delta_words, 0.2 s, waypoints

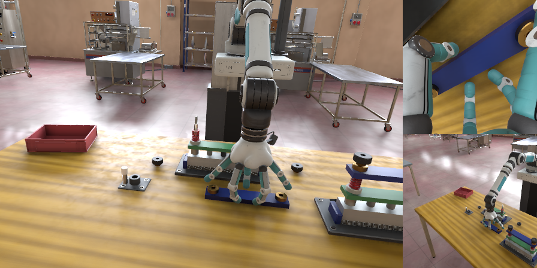R 132 388 598, 0 100 0, -13 0 -99, 58, tips 0 -38 146, 106 -34 135, 22 30 146, -22 30 146, -103 -34 137. Camera 411, 2 37 93, 100 -4 0

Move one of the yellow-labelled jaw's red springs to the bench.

R up 30 tipaway 0 close 3t500502500i506498495m499499500r501499500l490497492
